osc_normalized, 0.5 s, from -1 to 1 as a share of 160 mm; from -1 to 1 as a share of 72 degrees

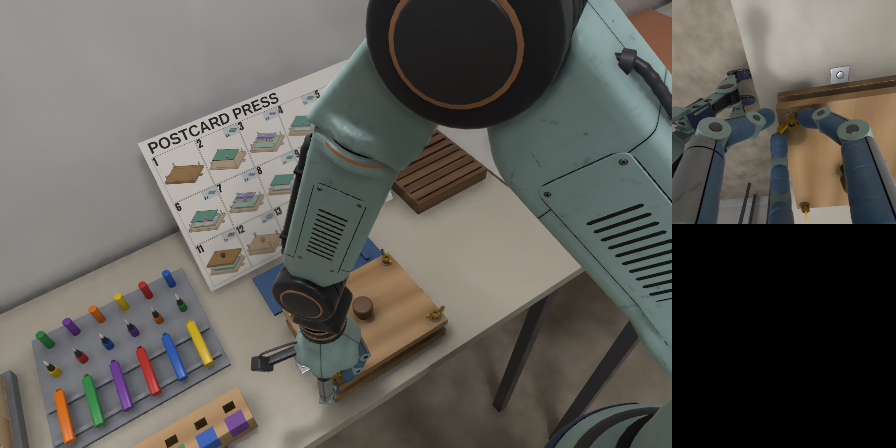R 320 251 856, 0 -1 -100, 84 -54 0, 23, tips 0 -19 147, 17 14 148, -18 4 146. Base. Camera 0 334 1559, 63 -22 -75, -42 -90 -8

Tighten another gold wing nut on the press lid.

[0.231, 0.002, 0.108, 0.007, 0.002, 0.481, 0.71, 0.000, 0.000, 0.000, 0.026, -0.099, 0.005, -0.037, 0.085, 0.039, 0.000, 0.000, 0.000]
